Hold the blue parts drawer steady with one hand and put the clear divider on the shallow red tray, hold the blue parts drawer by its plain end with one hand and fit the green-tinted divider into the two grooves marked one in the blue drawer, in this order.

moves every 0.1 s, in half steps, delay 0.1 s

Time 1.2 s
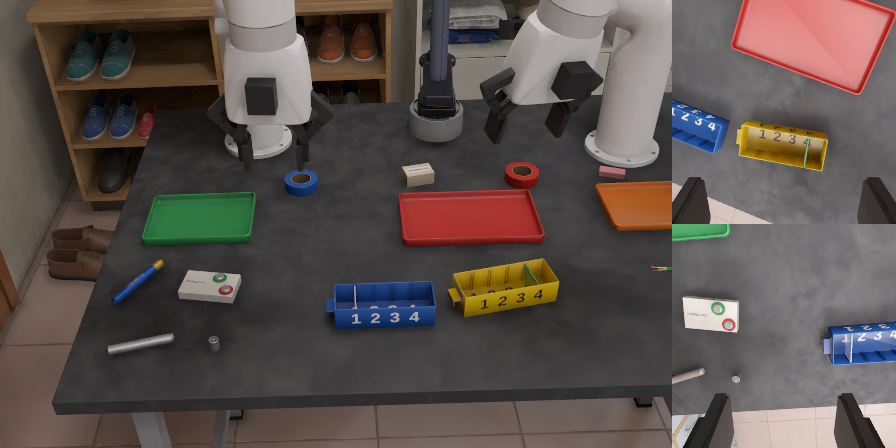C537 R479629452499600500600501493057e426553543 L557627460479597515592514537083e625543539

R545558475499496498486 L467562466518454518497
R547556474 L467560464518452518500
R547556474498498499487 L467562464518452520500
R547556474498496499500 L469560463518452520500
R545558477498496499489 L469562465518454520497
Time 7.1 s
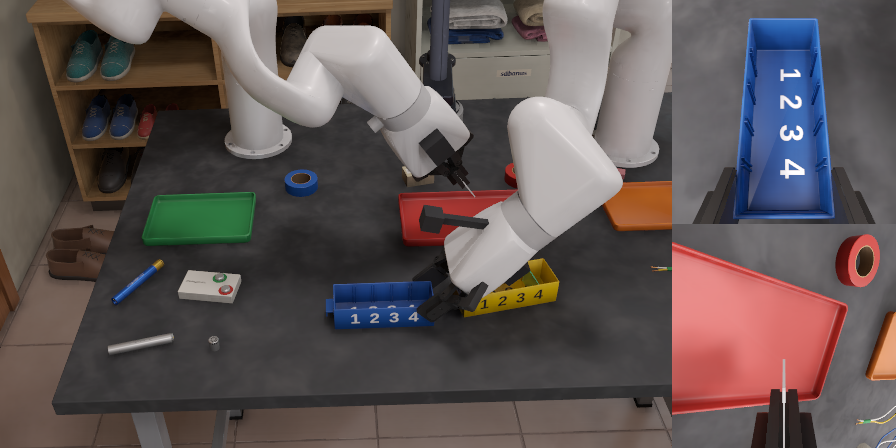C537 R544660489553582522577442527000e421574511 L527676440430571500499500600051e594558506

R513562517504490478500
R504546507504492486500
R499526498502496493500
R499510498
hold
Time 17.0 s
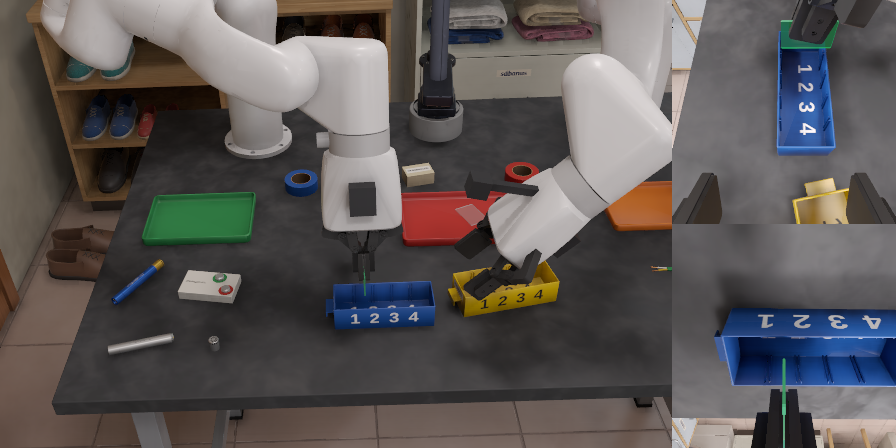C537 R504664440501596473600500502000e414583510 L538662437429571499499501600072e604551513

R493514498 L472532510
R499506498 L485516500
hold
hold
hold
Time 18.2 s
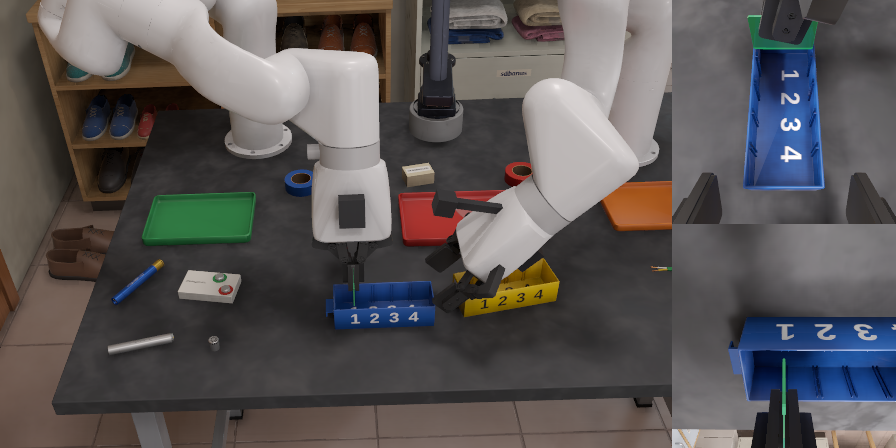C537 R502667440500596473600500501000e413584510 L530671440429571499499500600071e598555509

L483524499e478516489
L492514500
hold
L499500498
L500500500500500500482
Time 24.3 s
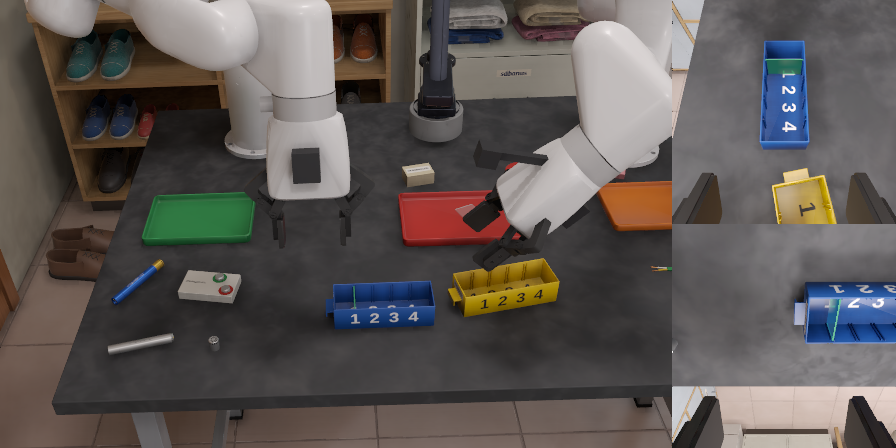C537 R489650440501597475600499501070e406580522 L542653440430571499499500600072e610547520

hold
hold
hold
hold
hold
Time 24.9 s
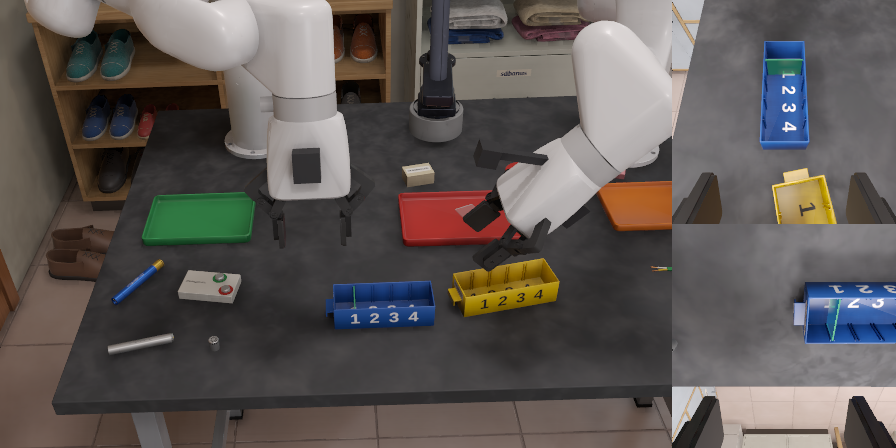C537 R489650440501597475600500501070e406580522 L542653440429571499499500600072e610547520

done
